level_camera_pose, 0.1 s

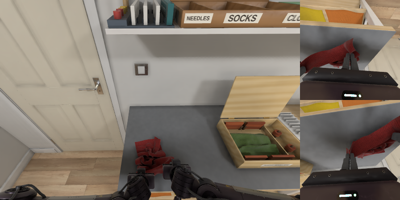R 110 648 241, 1 82 57, -100 0 1, 2. L -37 689 213, 1 86 52, -100 0 1, 2. Base. Head 0 42. Camera 1548, 0 67 74, 100 0 0
R528662310501582557400500501002 L491672303501586552400500501002 B500500500 E500500

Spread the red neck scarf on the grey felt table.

R527660313501581559400500501000 L490668307501584555400500501000
